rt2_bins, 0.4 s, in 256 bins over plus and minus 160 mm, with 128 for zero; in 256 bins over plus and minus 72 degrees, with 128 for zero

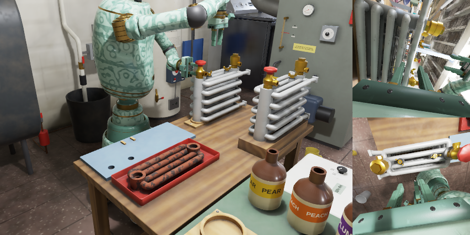R 484 -33 371, 0 -1 -100, -59 -81 1, 42. L 407 13 214, 76 -65 0, 1 1 100, 34. Base. Camera 414 -1513 631, -8 91 -42, 100 9 2

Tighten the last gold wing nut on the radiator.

1 128 128 128 128 128 128 159 128 128 128 128 128 128 177 128 128 128
